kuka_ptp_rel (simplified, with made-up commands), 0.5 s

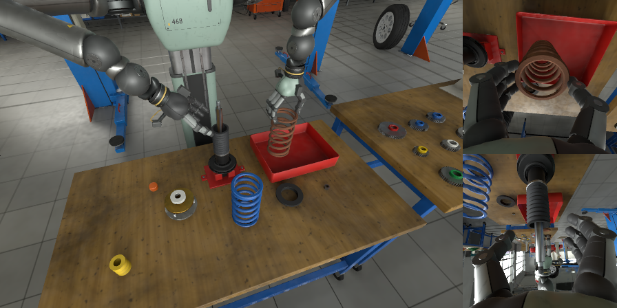R joints 102 52 -117 122 -31 14 -21, 443 -52 276, -2 68 -74, -100 -4 0, 87, tips 0 -53 145, 23 51 147, 0 51 147, -23 51 147. L joints 115 50 -126 125 -66 4 71, 427 247 232, -1 -4 -100, 0 100 -4, 86, tips 0 55 145, 23 -41 147, 0 -48 147, -23 -44 147. Torso joints 770. Base. Camera 990 -126 686, -67 20 -72, 30 95 -2

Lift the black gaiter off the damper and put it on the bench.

R: PTP_REL {A1 -0.02, A2 -0.05, A3 0.01, A4 -0.04, A5 0.00, A6 0.00, A7 0.01}
R: GRIP(86.8)
L: PTP_REL {A1 -9.82, A2 0.66, A3 4.16, A4 -2.96, A5 -0.23, A6 -5.92, A7 -2.71}
L: GRIP(70.9)
